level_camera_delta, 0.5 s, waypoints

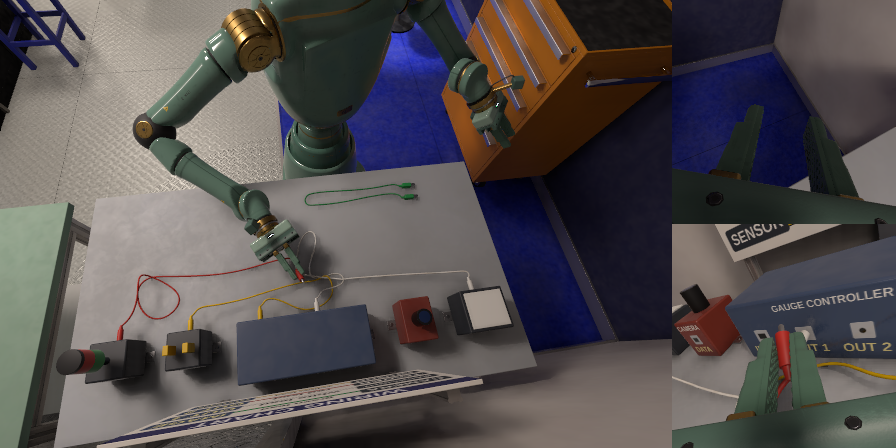R -62 742 185, 59 10 -80, -80 15 -58, 11. L 498 669 548, 72 57 -39, -47 -2 -88, 33. Base. Camera 840, 4 92 39, 100 -4 0

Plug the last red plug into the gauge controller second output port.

R489513495523531516489 L500500500 B500500500
